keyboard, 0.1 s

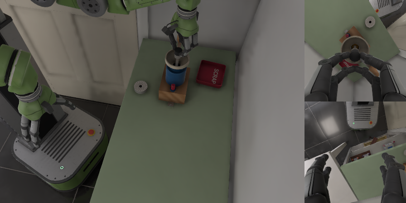R -302 681 365, 0 100 0, 53 0 85, 126, tips 18 -74 147, 18 74 147, -18 74 147, -18 -74 147. L 102 683 663, 0 100 0, -58 0 82, 19, tips 18 17 146, 18 -19 146, -18 -5 141, -18 4 141. Base. Camera 918, 0 84 54, 100 0 0

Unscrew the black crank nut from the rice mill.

L> a4 w2 q13 x15
